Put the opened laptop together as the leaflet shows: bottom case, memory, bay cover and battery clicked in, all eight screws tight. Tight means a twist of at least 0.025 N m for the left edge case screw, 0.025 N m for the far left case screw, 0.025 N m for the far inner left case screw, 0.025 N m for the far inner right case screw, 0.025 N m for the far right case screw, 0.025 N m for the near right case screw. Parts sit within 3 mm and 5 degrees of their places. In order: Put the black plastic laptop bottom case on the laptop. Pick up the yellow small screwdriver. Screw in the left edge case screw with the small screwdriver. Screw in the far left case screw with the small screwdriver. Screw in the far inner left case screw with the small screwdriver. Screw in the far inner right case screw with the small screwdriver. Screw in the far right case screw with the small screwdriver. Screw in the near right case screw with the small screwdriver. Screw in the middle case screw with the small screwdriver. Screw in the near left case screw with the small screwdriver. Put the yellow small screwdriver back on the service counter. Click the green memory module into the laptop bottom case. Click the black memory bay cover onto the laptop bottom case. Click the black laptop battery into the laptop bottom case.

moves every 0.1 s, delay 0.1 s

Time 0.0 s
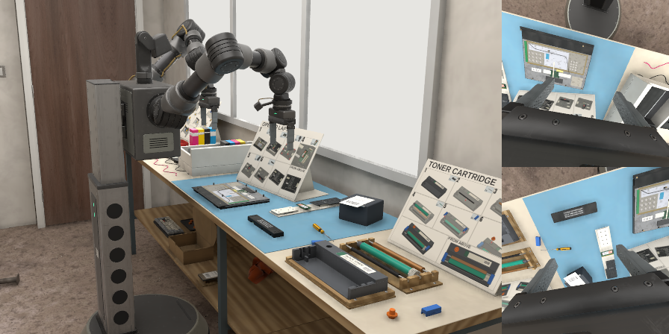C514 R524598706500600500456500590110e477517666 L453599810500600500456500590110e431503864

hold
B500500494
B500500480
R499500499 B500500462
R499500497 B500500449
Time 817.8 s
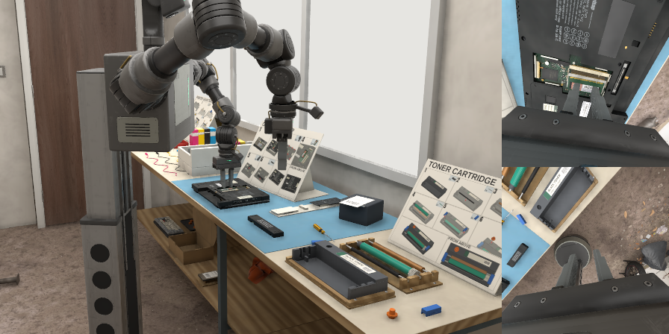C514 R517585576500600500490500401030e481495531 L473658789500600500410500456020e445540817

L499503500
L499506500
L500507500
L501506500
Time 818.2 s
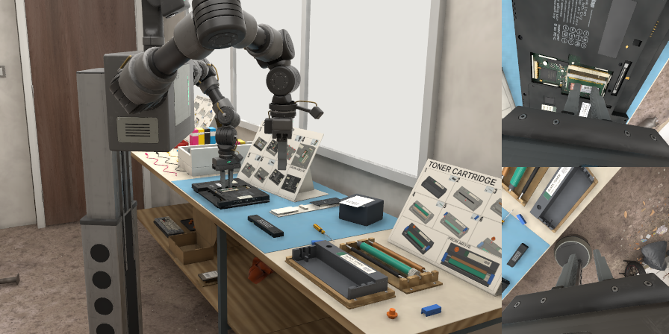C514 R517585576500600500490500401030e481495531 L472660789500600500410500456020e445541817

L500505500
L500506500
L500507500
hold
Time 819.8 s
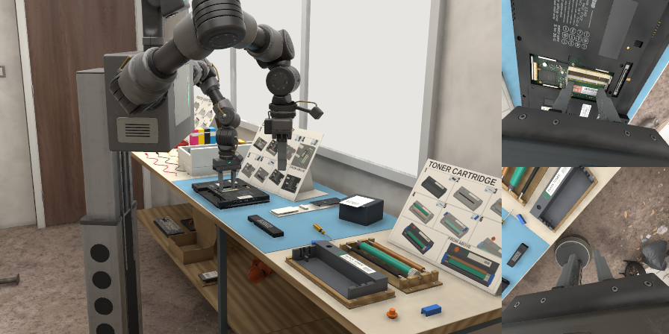C514 R517585576500600500490500401030e481496531 L473660789500600500410500456050e446542817

L500486500
L500485500e488495501
L500488500e488497500
L500492499
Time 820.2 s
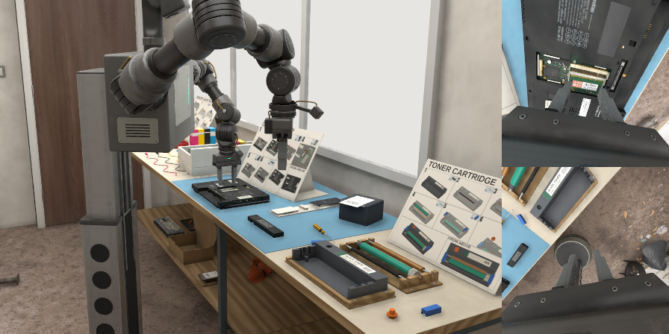C514 R517585576500600500490500401030e481496531 L473655789500600500410500456050e443539818

L501495500
hold
L500499500
hold
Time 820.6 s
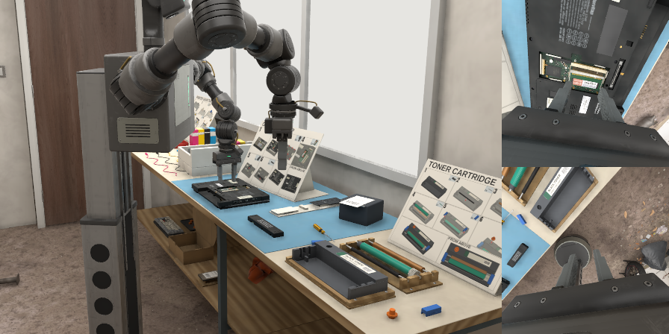C514 R517585577500600500490500401030e481496531 L473653789500600500410500456050e441539818

hold
hold
hold
L500506500500500500474
L500511500
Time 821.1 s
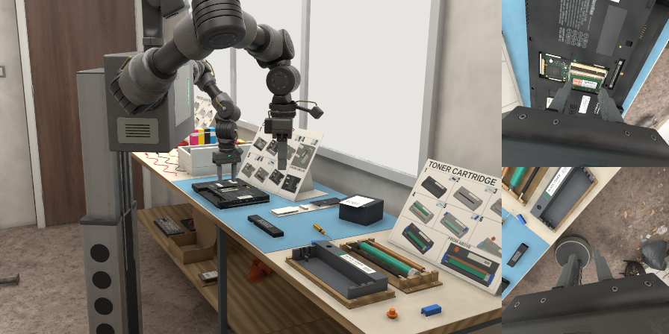C514 R517585576500600500490500401030e481496531 L473653789500600500410500456050e440539818

L500511499
L500509499
hold
L500502500
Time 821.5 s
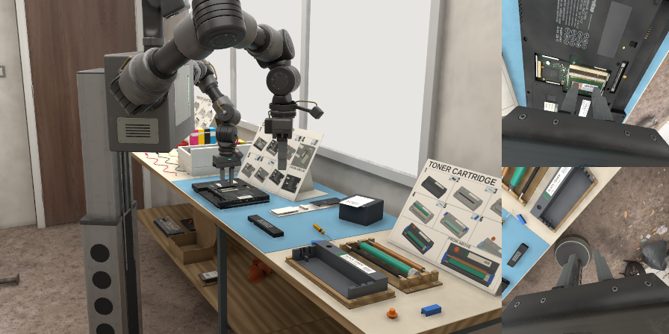C514 R517585577500600500490500401030e481496531 L473657788500600500410500456024e444541818

L500502500
L500504500
L500506500
L501505500
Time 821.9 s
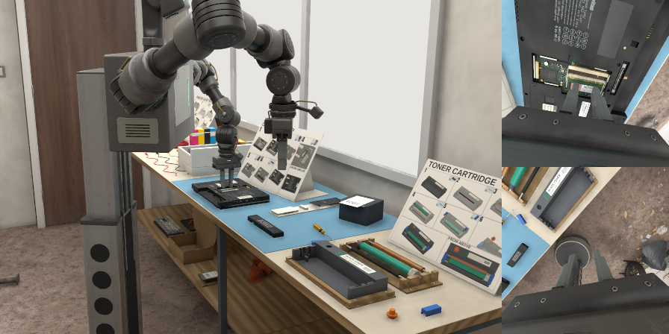C514 R517585576500600500490500401030e481496531 L472659788500600500410500456024e444541817

L500504500
L500503500
L499502500
L500502500
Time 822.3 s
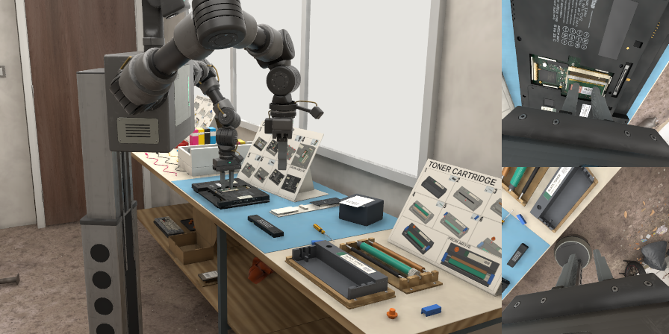C514 R517585576500600500490500401030e481496531 L473660788500600500410500456024e446542817

hold
L499502500500501500500
hold
L499503501500501500500
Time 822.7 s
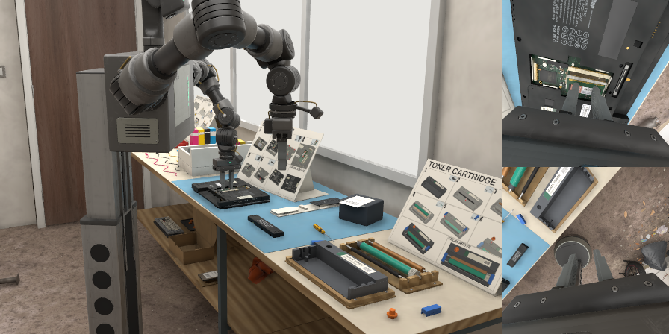C514 R517585576500600500490500401030e481496531 L473660788500600500410500456024e446542817

hold
L499503501500501500500
L499503501500502500500
hold
